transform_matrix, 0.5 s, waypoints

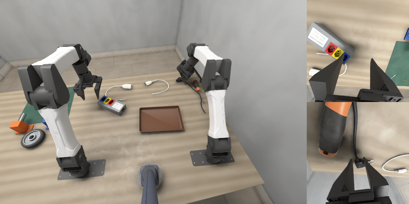R 573 -295 26, 25 25 -94, -65 76 3, 32. L 397 296 101, -9 -1 -100, 3 100 -1, 75. Camera -85 -7 639, 62 -6 -79, -9 -100 0
right matrix: -0.717 -0.651 0.247 0.573 -0.602 0.758 0.252 -0.295 -0.352 0.032 -0.936 0.026; gripper: 0.032
left matrix: -0.995 0.026 -0.092 0.397 0.027 1.000 -0.010 0.296 0.092 -0.012 -0.996 0.101; gripper: 0.075

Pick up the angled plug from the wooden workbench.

right matrix: -0.701 -0.658 0.277 0.576 -0.605 0.753 0.257 -0.299 -0.377 0.013 -0.926 0.014; gripper: 0.020
